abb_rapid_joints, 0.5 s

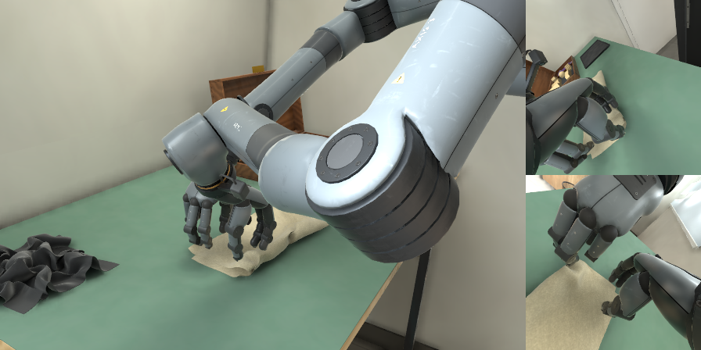R joints 73 14 -101 70 101 -28 -29, 506 134 826, -1 -7 -100, 1 100 -7, 40, tips 17 18 123, 26 75 124, 6 75 124, -13 40 67. L joints 7 46 -31 110 77 -73 -66, 406 166 845, -1 0 -100, 16 99 -1, 36, tips 17 -20 124, 26 -73 124, 6 -73 125, -13 -40 67. Torso joints 763. Base. Camera 42 745 1224, 48 -81 -34, -85 -52 4
T_ROB_R: MoveAbsJ [73.5,14.3,-100.9,70.2,100.5,-27.6,-28.9], vmax, fine, tool0;
T_ROB_R: g_MoveTo 40.2;
T_ROB_R: Set_thumb [17.0,18.2,123.0];
T_ROB_R: Set_index [26.1,74.9,124.5];
T_ROB_R: Set_middle [5.6,74.9,124.4];
T_ROB_R: Set_ring [-13.1,40.0,66.5];
T_ROB_L: MoveAbsJ [7.0,46.4,-31.1,110.4,76.7,-72.6,-66.4], vmax, fine, tool0;
T_ROB_L: g_MoveTo 36.2;
T_ROB_L: Set_thumb [16.5,-20.4,123.7];
T_ROB_L: Set_index [25.9,-73.1,124.5];
T_ROB_L: Set_middle [5.6,-73.1,125.0];
T_ROB_L: Set_ring [-13.1,-40.2,66.7];
Set_torso [762.8];
Set_base [0.0,0.0,0.0];

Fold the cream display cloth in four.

T_ROB_R: MoveAbsJ [70.8,10.6,-101.3,64.5,101.6,-27.0,-31.8], vmax, fine, tool0;
T_ROB_R: g_MoveTo 40.1;
T_ROB_R: Set_thumb [17.1,18.1,123.0];
T_ROB_R: Set_index [26.0,75.0,124.5];
T_ROB_R: Set_middle [5.6,75.0,124.3];
T_ROB_R: Set_ring [-13.3,39.9,66.2];
T_ROB_L: Set_thumb [16.6,-20.3,123.7];
T_ROB_L: Set_index [26.0,-73.2,124.5];
T_ROB_L: Set_middle [5.6,-73.2,125.0];
T_ROB_L: Set_ring [-13.3,-40.3,67.1];
